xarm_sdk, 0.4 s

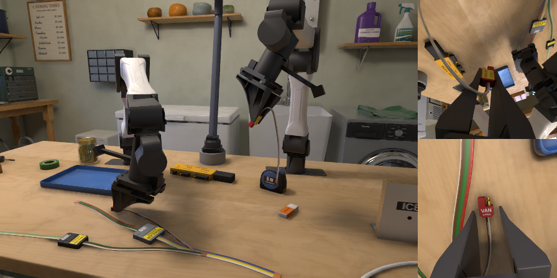R 416 -174 18, -4 -22 -98, -99 13 1, 30. L 353 151 232, 1 -47 -88, 76 -57 31, 17. Camera 985 130 333, -96 -14 -24, -15 99 0
right.set_servo_cartesian([415.7, -174.4, 17.6, 179.6, -12.6, -97.5])
right.set_gripper_position(344)
left.set_servo_cartesian([353.0, 151.3, 232.0, 160.6, 20.4, 46.3])
left.set_gripper_position(189)

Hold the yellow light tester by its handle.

right.set_servo_cartesian([409.9, -155.5, 57.4, 181.6, -10.6, -99.2])
right.set_gripper_position(696)
left.set_gripper_position(75)
